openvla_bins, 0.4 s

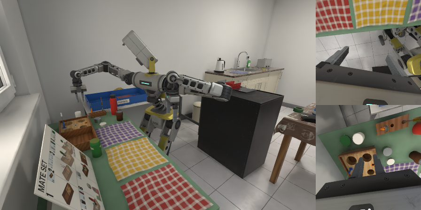R -629 -38 1248, 0 94 34, 85 -18 49, 28. L 75 55 849, 1 94 35, -21 -34 92, 110. Base. Camera 592, -1 -94 -35

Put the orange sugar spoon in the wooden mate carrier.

142 117 168 128 128 128 65 128 128 128 128 128 128 255 128 128 128
